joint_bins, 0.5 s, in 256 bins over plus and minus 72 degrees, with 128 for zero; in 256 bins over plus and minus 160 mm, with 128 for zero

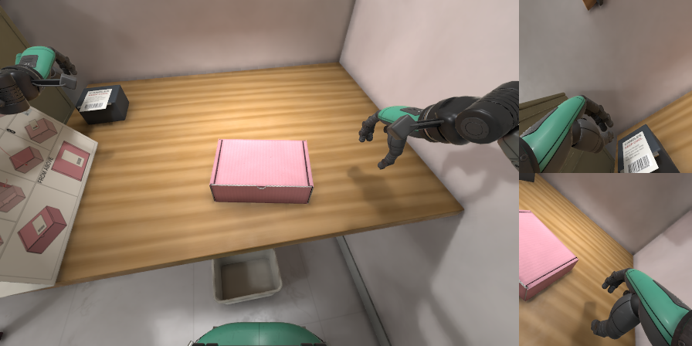R joints 17 53 -7 128 44 -77 25, 479 -251 146, 10 2 -99, 98 19 10, 60, tips 15 9 124, 23 84 125, 6 84 125, -10 40 66, -21 39 59. L joints 81 63 -85 66 -5 -15 96, 725 514 185, 66 15 -74, -72 -16 -67, 3, tips 15 -38 124, 24 -56 125, 6 -56 125, -10 -42 61, -21 -40 55. Torso joints 251. Base. Head 0 44. Camera 131 0 498, 63 0 -78, 0 -100 0

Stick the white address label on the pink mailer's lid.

128 128 128 128 128 128 128 159 128 128 128 128 128 128 128 128 128 128 128 128 128 128 128 99 122 153 123 85 128 159 85 128 134 128 127 122 127 128 122 128 128 128 129 128 128 129 127 128 128 128 128 128
